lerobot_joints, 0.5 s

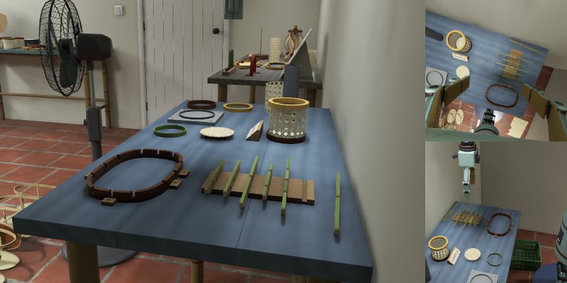R joints -8 25 104 0 50 0, 730 99 319, 0 0 -100, 14 -99 0, 152. Torso joints 147. Camera 856 -691 310, -19 93 -30, 98 21 2
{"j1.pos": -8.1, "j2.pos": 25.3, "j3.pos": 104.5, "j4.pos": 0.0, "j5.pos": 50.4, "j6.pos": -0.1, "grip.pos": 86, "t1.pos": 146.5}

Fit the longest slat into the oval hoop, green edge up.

{"j1.pos": -4.0, "j2.pos": 34.5, "j3.pos": 103.0, "j4.pos": 0.3, "j5.pos": 42.4, "j6.pos": -40.6, "grip.pos": 39, "t1.pos": 146.4}
